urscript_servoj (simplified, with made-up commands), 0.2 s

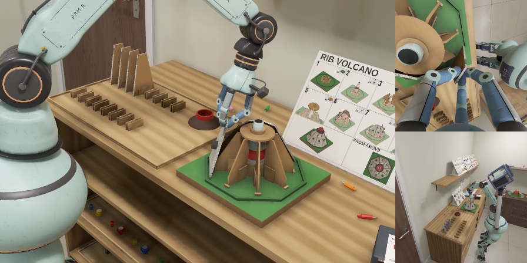R joints 29 32 91 -3 68 -167, 382 -250 974, -32 5 -94, -70 65 28, 0, tips 0 -8 145, 3 5 145, -6 5 144. Torso joints 287. Base. Camera -461 -985 1567, 62 62 -49, 72 -70 3
servoj([0.5100, 0.5598, 1.5956, -0.0547, 1.1920, -2.9064])
rq_move(255)
set_thumb([0.000, -0.008, 0.145])
set_index([0.003, 0.005, 0.145])
set_middle([-0.006, 0.005, 0.144])
set_torso([0.287])
set_base([0.000, 0.000, 0.0000])

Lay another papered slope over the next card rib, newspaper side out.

servoj([0.5300, 0.5482, 1.6108, -0.0259, 1.1734, -2.9542])
rq_move(165)
set_thumb([0.000, 0.026, 0.118])
set_index([-0.033, -0.019, 0.101])
set_middle([0.030, -0.018, 0.103])
set_base([0.000, 0.000, 0.0002])
